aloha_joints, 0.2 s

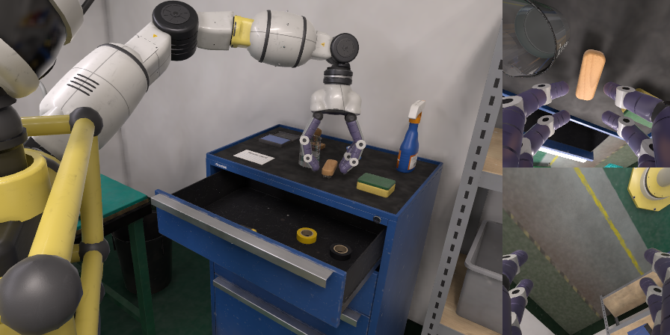R joints 13 126 3 94 -53 102 95, 452 -753 448, 0 0 -100, 0 100 0, 202, tips 29 -117 235, 29 116 235, -29 116 235, -29 -116 235. L joints -50 142 38 68 -39 85 -15, 790 497 226, -12 -21 -97, 89 -45 -1, 60, tips 29 43 234, 29 -43 234, -29 -43 234, -29 43 234. Torso joints 441. Camera 231 -465 688, 28 87 -40, 95 -30 1
[-0.870, 2.485, 0.671, 1.186, -0.678, 1.487, -0.267, 0.30, 0.029, 0.043, 0.234, 0.029, -0.043, 0.234, -0.029, -0.043, 0.234, -0.029, 0.043, 0.234, 0.231, 2.197, 0.055, 1.645, -0.922, 1.786, 1.665, 1.00, 0.029, -0.117, 0.235, 0.029, 0.116, 0.235, -0.029, 0.116, 0.235, -0.029, -0.116, 0.235, 0.441]

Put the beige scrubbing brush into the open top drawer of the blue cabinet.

[-0.880, 2.478, 0.665, 1.206, -0.683, 1.455, -0.264, 0.20, 0.029, 0.031, 0.234, 0.029, -0.032, 0.234, -0.029, -0.032, 0.234, -0.029, 0.032, 0.234, 0.231, 2.198, 0.055, 1.646, -0.922, 1.786, 1.666, 1.00, 0.029, -0.117, 0.235, 0.029, 0.116, 0.235, -0.029, 0.116, 0.235, -0.029, -0.116, 0.235, 0.441]
